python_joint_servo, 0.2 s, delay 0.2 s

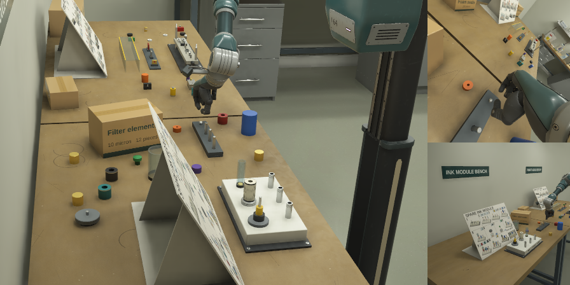R joints 72 58 -119 118 -138 92 -20, 370 -303 55, 1 0 -100, 10 -99 0, 9, tips 17 30 107, 18 64 108, 6 43 74, -10 40 66, -22 39 60. Torso joints 839. Base. Camera 891 1407 803, -28 -86 -43, -96 29 5
arm.servo_j([1.261, 1.011, -2.075, 2.053, -2.405, 1.613, -0.344])
arm.gripper.move(0.009)
arm.move_thumb(0.017, 0.030, 0.107)
arm.move_index(0.018, 0.064, 0.108)
arm.move_middle(0.006, 0.043, 0.074)
arm.move_ring(-0.010, 0.040, 0.066)
arm.move_little(-0.022, 0.039, 0.060)
torso.move(0.839)
base.move(0.000, 0.000, 0.000)

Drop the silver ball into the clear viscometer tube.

arm.servo_j([1.194, 0.956, -2.084, 1.976, -2.436, 1.568, -0.310])
arm.move_thumb(0.017, 0.030, 0.106)
arm.move_index(0.017, 0.064, 0.108)
arm.move_middle(0.006, 0.044, 0.074)
arm.move_little(-0.021, 0.039, 0.060)
